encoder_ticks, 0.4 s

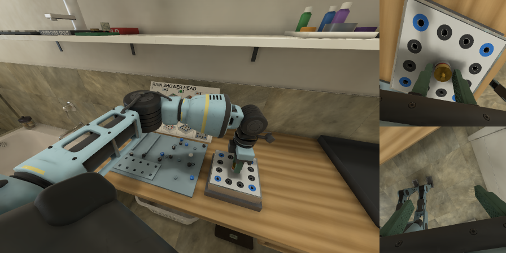R joints 30 115 17 123 -55 96 -143, 315 -387 316, 0 0 -100, 0 -100 0, 110. L joints 114 19 -96 83 93 -85 -3, 535 67 97, 0 0 -100, -92 -39 0, 36. Torso joints 448. Base. Head 32 36. Camera 164 46 517, 69 43 -59, 53 -85 0
2387,3356,2242,3450,1420,3141,422,110,3341,2259,955,2992,3101,1083,2015,36,448,0,0,2048,2413,2457

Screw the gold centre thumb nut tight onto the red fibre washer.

2389,3356,2243,3450,1421,3142,422,110,3356,2257,935,2992,3117,1097,2589,37,447,0,0,2048,2412,2457
